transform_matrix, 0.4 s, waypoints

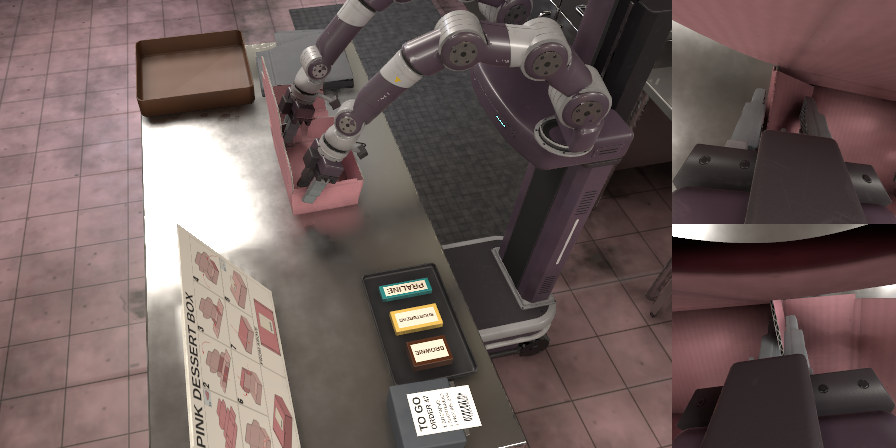R 629 -143 34, 38 4 -93, 11 -99 0, 6. L 621 87 62, 46 -1 -89, 4 -100 3, 41. Base. Camera 790 1062 1086, -16 -63 -76, -97 23 1
right matrix: 0.921 0.106 0.376 0.629 0.099 -0.994 0.039 -0.143 0.378 0.001 -0.926 0.034; gripper: 0.006
left matrix: 0.887 0.038 0.460 0.621 0.046 -0.999 -0.006 0.087 0.460 0.026 -0.888 0.062; gripper: 0.041
base: 0.000 0.000 0.000

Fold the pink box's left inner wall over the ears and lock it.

right matrix: 0.921 0.105 0.374 0.634 0.098 -0.994 0.038 -0.140 0.376 0.001 -0.927 0.031; gripper: 0.000
left matrix: 0.896 0.033 0.442 0.625 0.047 -0.999 -0.021 0.090 0.441 0.040 -0.897 0.060; gripper: 0.031
base: 0.000 0.000 0.001
